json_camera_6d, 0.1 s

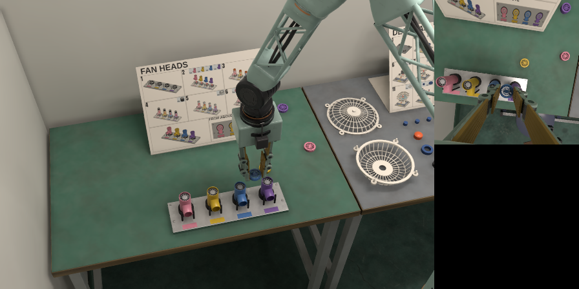R 112 77 1535, 3 65 76, 98 -18 12, 38. Base. Camera 2144, -1 -66 -75
{"arm": {"position": [0.112, 0.077, 1.535], "rotation": [-0.217, -0.736, 0.641, 0.976, -0.185, 0.118], "gripper": 0.038}, "base": [0.000, 0.000, 0.000]}

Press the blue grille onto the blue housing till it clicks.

{"arm": {"position": [0.077, 0.092, 1.529], "rotation": [-0.218, -0.732, 0.645, 0.976, -0.171, 0.135], "gripper": 0.030}, "base": [0.000, 0.000, 0.000]}
